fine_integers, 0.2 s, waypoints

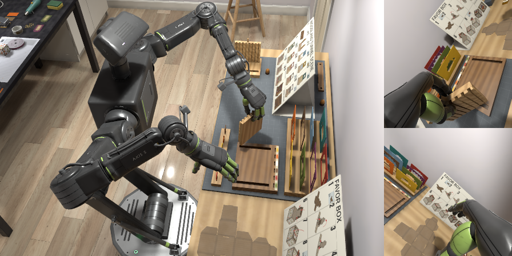R 373 -343 383, 0 0 -100, 100 0 0, 96, tips 15 -12 123, 21 106 124, 4 106 125, -13 107 122, -28 104 102. L 489 75 190, -1 1 -100, -78 62 2, 13, tips 15 -32 125, 24 -60 125, 6 -61 125, -10 -43 55, -22 -42 50. Base. Camera 448 -1024 1332, -13 66 -74, 99 11 -7
37347,-34330,38317,-22202,-22207,12,9600,1494,-1203,12306,2112,10564,12424,395,10632,12533,-1255,10667,12163,-2815,10435,10223,48882,7513,19015,13674,-28234,-243,1341,1461,-3239,12468,2375,-6036,12546,587,-6123,12508,-1000,-4312,5540,-2192,-4188,5049,0,0,0

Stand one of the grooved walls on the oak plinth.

37353,-34356,38309,-22198,-22213,6,9600,1492,-1200,12307,2112,10562,12425,393,10631,12533,-1256,10666,12164,-2816,10434,10224,49334,1180,19037,9613,-29849,-110,28,1627,-4561,12094,2282,-5324,12329,561,-5668,12335,-1013,-4339,5531,-2108,-4105,5095,2,8,1
